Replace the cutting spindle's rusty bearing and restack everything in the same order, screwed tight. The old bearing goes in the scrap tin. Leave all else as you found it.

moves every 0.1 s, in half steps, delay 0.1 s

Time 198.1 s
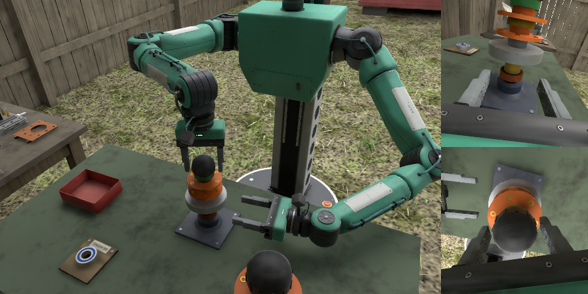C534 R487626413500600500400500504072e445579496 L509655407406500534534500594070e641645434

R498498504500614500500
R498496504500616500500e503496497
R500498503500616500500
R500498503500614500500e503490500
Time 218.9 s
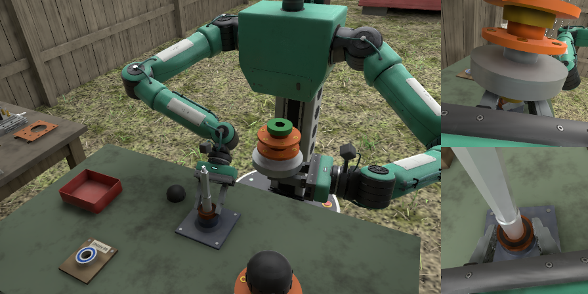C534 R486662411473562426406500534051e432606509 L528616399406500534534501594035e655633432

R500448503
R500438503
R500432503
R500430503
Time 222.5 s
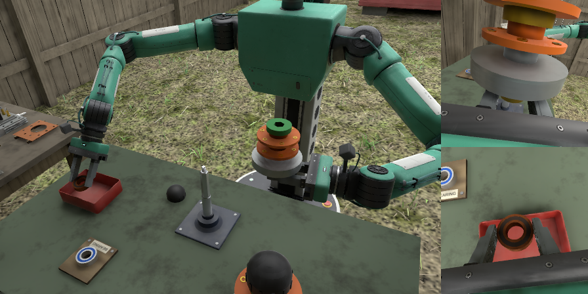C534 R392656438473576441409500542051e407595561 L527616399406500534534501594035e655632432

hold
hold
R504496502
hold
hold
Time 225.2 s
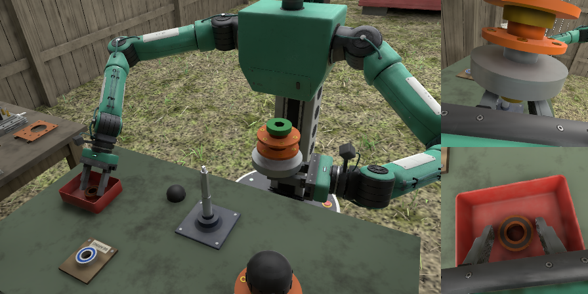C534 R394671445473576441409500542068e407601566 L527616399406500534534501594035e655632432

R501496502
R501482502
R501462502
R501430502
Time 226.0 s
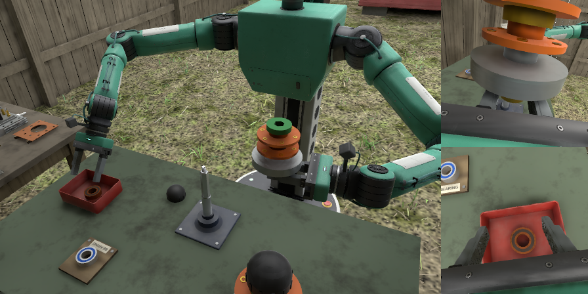C534 R395652441473576440409500541078e406595567 L527616400406500534534501594035e655632432

R530494397487494506500
R530510392487494506500
R532510390487494506500
R533514392485494505500
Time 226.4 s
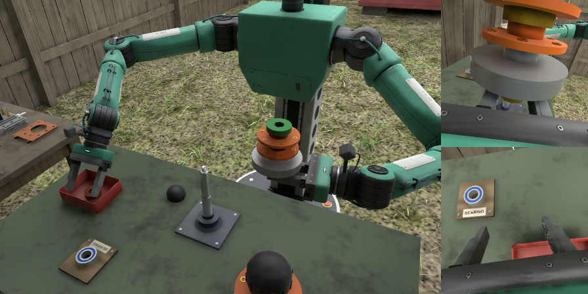C534 R400651420473569433407500538078e409596550 L527616399406500534534501594035e655633432

R531518396485496505500 L503496503
R526522408488496505500
R524530421493498504500
R519536433494498502500
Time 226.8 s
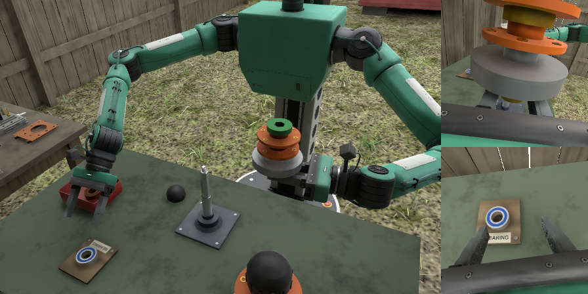C534 R406656399473563427406500534078e416601532 L528616399406500534534501594035e655633432

R518542442
R514538456
R511530470
R504514486
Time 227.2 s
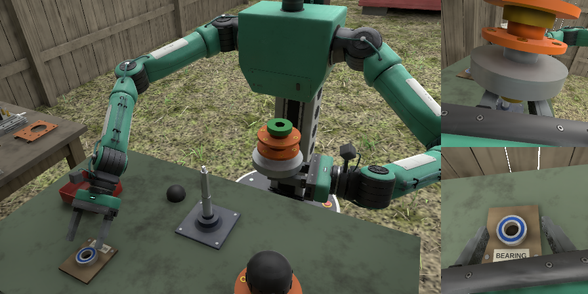C534 R409664387474562426406500534078e424607519 L528616399406500534534501594035e655633432

R502502499
hold
R501498504
hold
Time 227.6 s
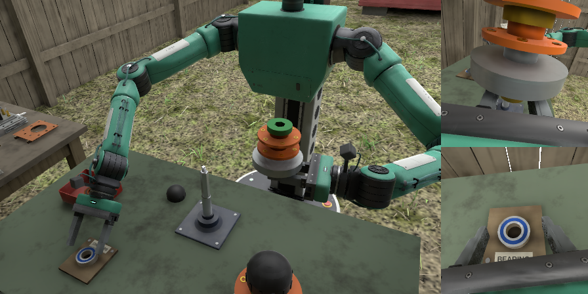C534 R409665386473562426406500534078e426608517 L528616399406500534534501594035e655633432

hold
hold
R500498503
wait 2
R501498504
hold
R500500503500500500496
R502506499
R502512496
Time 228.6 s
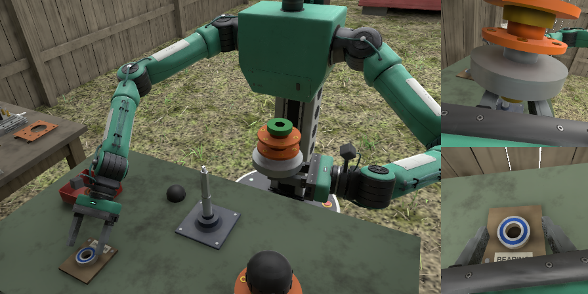C534 R409666386473562426406500534078e426609517 L528616399406500534534501594035e655633432

R502516496
R500516497
R502516496
R500510497
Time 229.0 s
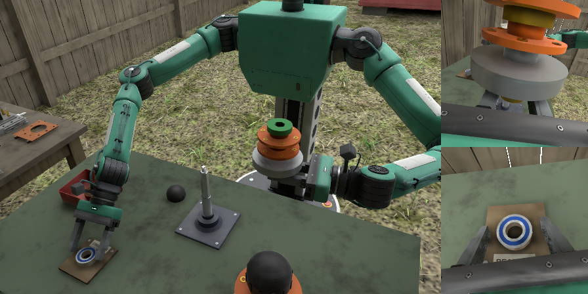C534 R409670384473562426406500534074e428610515 L528616399406500534534501594035e655633432

hold
hold
R501496504500500500460
R501496504500500500460
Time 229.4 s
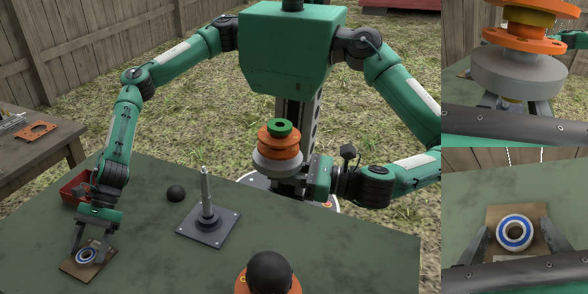C534 R409671383473562426406500534072e429611514 L528616399406500534534501594035e655633432

R501496504500500500460
R500496503500500500490
R503494503500500500490
R507482505500500500490
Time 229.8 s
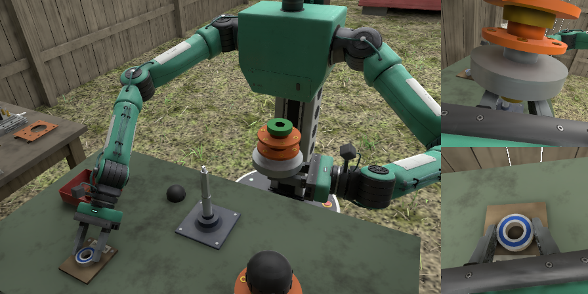C534 R409671383473562426406500534051e429611514 L528616399406500534534501594035e655633432

R511462506
R518428508
R527404513
R539392517
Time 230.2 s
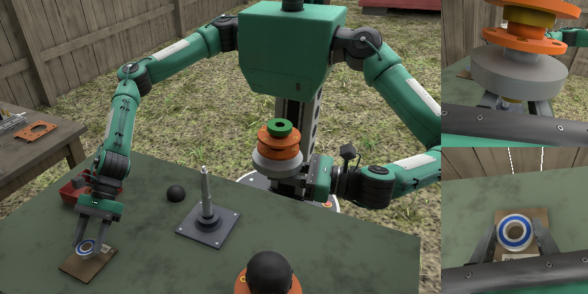C534 R412661384473562426406500534051e427608515 L528616399406500534534501594035e655633432

R547396520e482448516
R559404523e486452512
R570414526e489458512
R582422530e494466505
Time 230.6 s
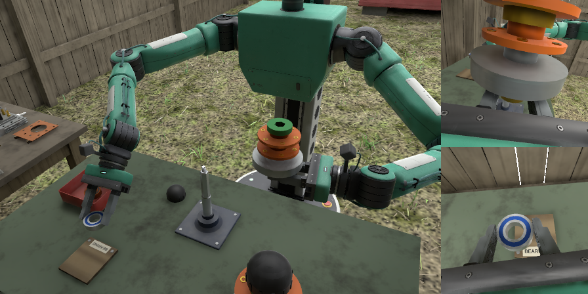C534 R423641388473562426406500534051e422597520 L528616399406500534534501594035e655633432

R587428533e497470503
R590430533e500468497
R591434535e503470495
R592442536500500500500e508472488
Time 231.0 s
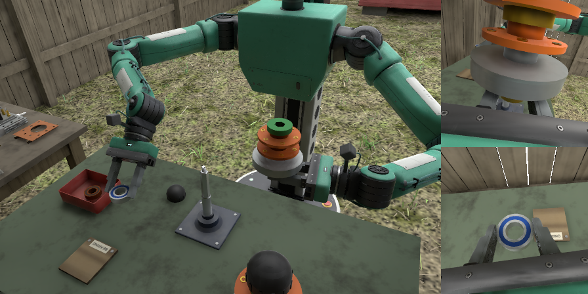C534 R440626395473562426406500534051e421589521 L528616399406500534534501594035e655632432

R595446536e511470485
R594458535
R593474533
R590490533
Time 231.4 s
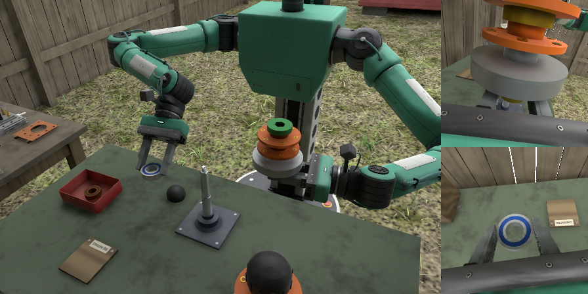C534 R460617402473562426406500534051e422583519 L528616399406500534534501594035e655633432

R588500534
R588504534
R586506534
R569506527
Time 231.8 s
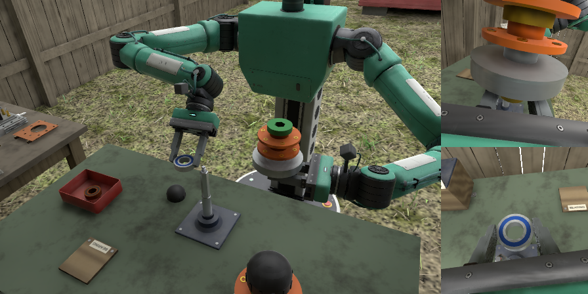C534 R478617408473562426406500534051e426582514 L528616399406500534534501594035e655633432

R547506520
R523502512
hold
hold
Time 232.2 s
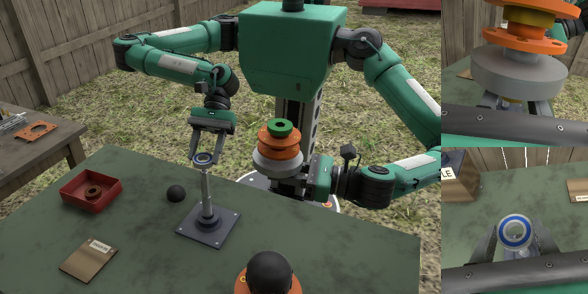C534 R487618411473562426406500534051e430583510 L528616399406500534534501594035e655633432

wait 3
R498496504
hold
R498496504
hold
hold
R498510504
R498524504
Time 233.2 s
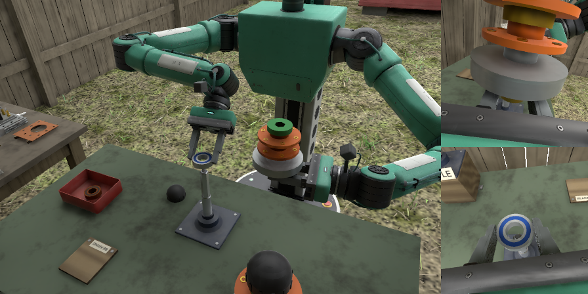C534 R487618411473562426406500534051e430583510 L528616399406500534534501594035e655633432

R500544503
R500556503
R500562503
R501562504
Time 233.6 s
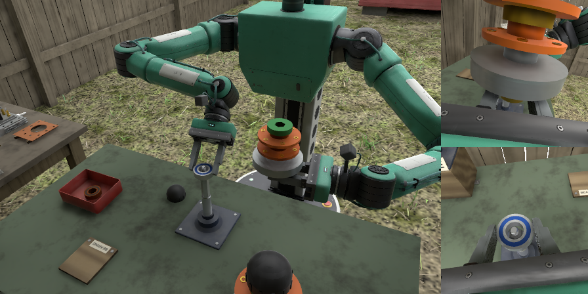C534 R486628411473562426406500534051e429588510 L528616399406500534534501594035e655633432

R500564506
R500564506
R498566504
R501564504
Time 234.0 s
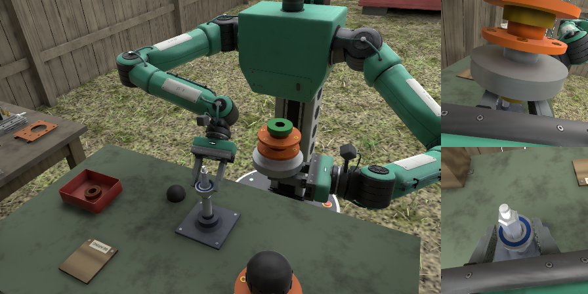C534 R486643411473562426406500534051e430596509 L528616399406500534534501594035e655633432

R501562504
R500564503
R500554503
R501540504
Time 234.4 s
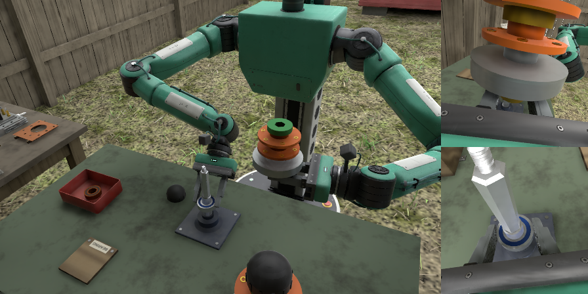C534 R486655411473562426406500534051e431604509 L528616399406500534534501594035e655633432

R501526504
R500516503
R500508503
hold
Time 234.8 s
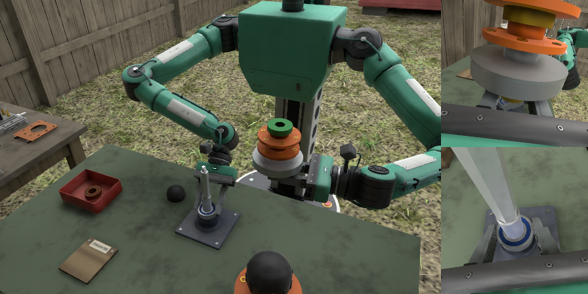C534 R486662411473562426406500534051e432608509 L528616399406500534534501594035e655633432

hold
R500498503500500500500
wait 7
R500496503500500500523
R500498503
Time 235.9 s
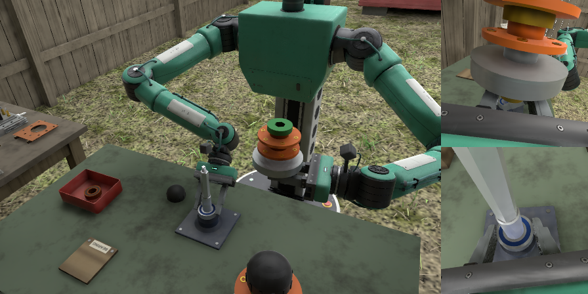C534 R486662411473561426406500534051e432608509 L528616399406500534534501594035e655633432

hold
hold
hold
R502490511
R507480523
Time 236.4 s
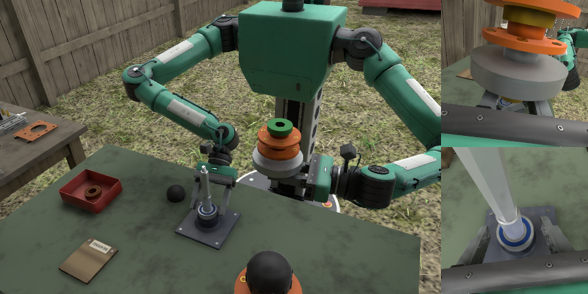C534 R486662411473561426406500534074e432608509 L528616399406500534534501594035e655633432

R513464539
R519448555502500499500
R511448565507502496500
R496462562515504493500
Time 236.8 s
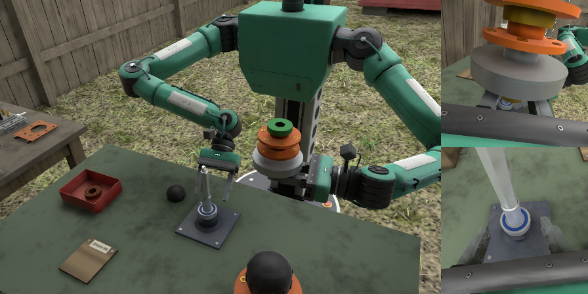C534 R490654420473562426406500534074e430605511 L528616399406500534534501594035e655633432

R477486552525506489500 L494496505
R462504538532506485500 L485496507
R453518531537508484500 L471496512
R451520526537508484500 L456496520
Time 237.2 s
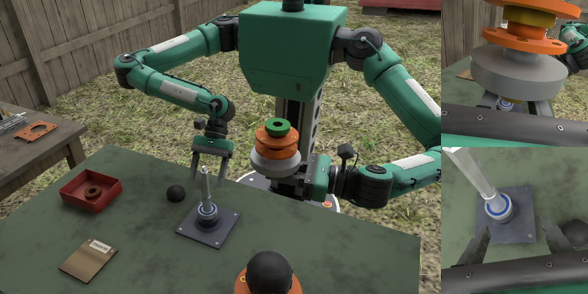C534 R486652429476574438407501537074e425600517 L527616400406500534534501594035e654633432

R453520528537506484500 L439496527
R453520528537506484504 L424492532
R451520529537508484500 L417494533
R453520528537508484500 L415494534
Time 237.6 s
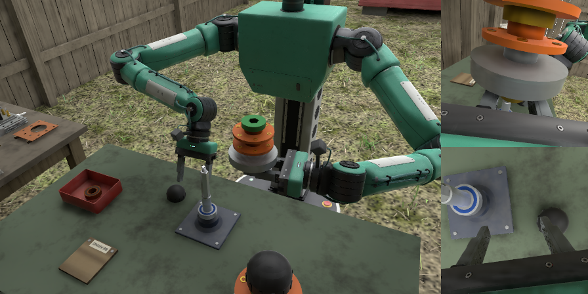C534 R474657435484592464410501543074e421598522 L512616405406500534534501594035e646635429

R454518529535508483500 L414496535e433500481
R454518529535508483500 L414494535e432498483
R457516527531506484500 L423496533
R464512523527506485500 L436496527
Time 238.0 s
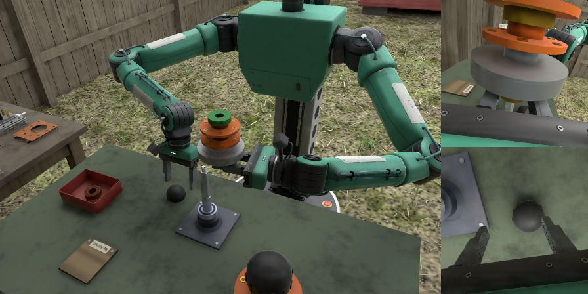C534 R466661439493599486412500547078e419599524 L497616411406500534534501594035e633636425

R478506517518504490500 L455494518
R489502509 L471494515
L485494507
L495496504
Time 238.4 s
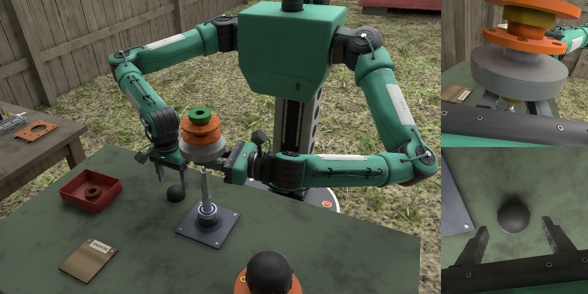C534 R460663443501600500413501550078e419600525 L485616415406500534534501594035e624636424

L501496502
hold
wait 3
R503498500501500502500
L504494502
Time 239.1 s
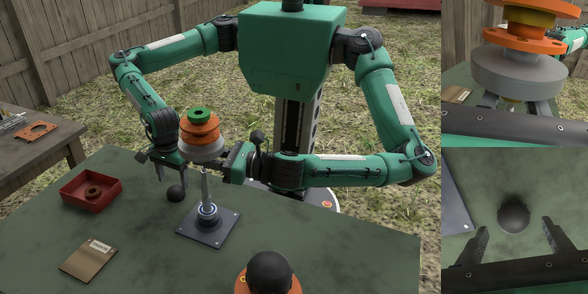C534 R460663443500600499413501550078e419600526 L485616415406500534534501594035e623636424

hold
hold
L500496503
R501500502500500500496 L500498503
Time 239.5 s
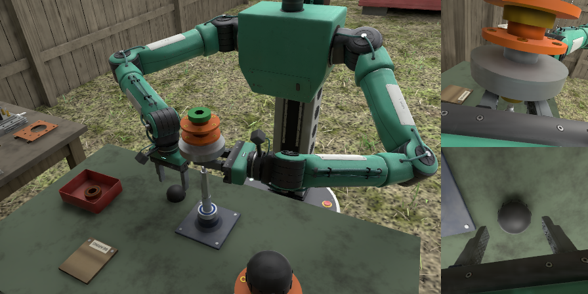C534 R461663442500600500413500550078e419600525 L485616415406500534534501594035e623636424

R501512502 L500504503
R503524503 L500514503
R503536503 L500530503
R501540502e505514496 L500540503
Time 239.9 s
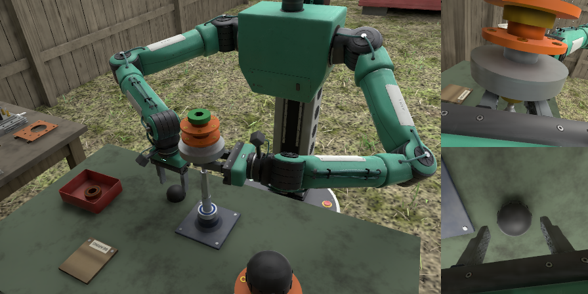C534 R461666442500600500413500550074e420601525 L485618415406500534534501594035e623637425

R501540504 L501546504
R503530503 L501546504
R503516503 L503546503
R500502500497500500460 L501546502502500499500
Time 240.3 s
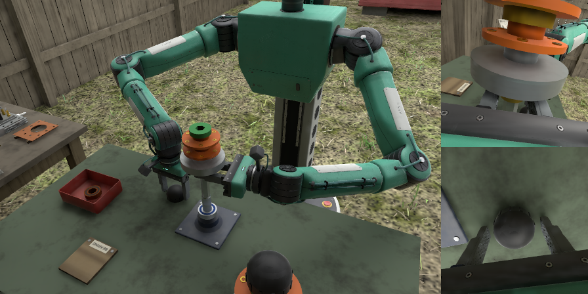C534 R461673443500600501413500550074e420604524 L485626415406500534534501594035e623643428

R500498500497500500460 L503546503
R500498503500500500460 L501546504
L500546503
L500546503e492520515
